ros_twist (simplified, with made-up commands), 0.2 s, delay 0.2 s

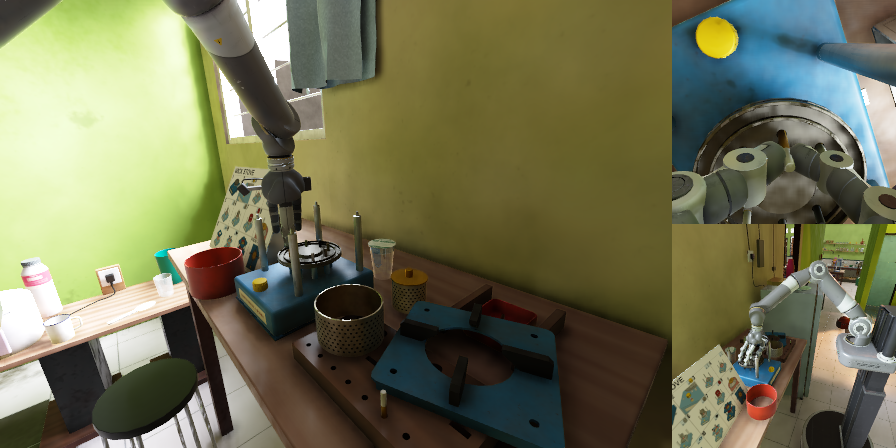R 646 145 159, 4 8 -100, 56 82 9, 0, tips 0 -10 173, 30 94 176, 0 13 178, -30 94 177. Base. Camera 233 -449 400, 67 69 -28, 70 -71 -7

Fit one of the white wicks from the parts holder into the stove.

twist: {linear: {x: 0.001, y: 0.000, z: -0.003}, angular: {x: 0.01, y: -0.01, z: 0.05}}
gripper: {position: 0.000}
thumb: {thumb_x: 0.000, thumb_y: 0.000, thumb_z: 0.000}
index: {index_x: 0.000, index_y: 0.000, index_z: 0.000}
middle: {middle_x: 0.000, middle_y: 0.000, middle_z: 0.000}
ring: {ring_x: 0.000, ring_y: 0.000, ring_z: 0.000}
cmd_vel: {linear: {x: 0.000, y: 0.000}, angular: {z: 0.00}}
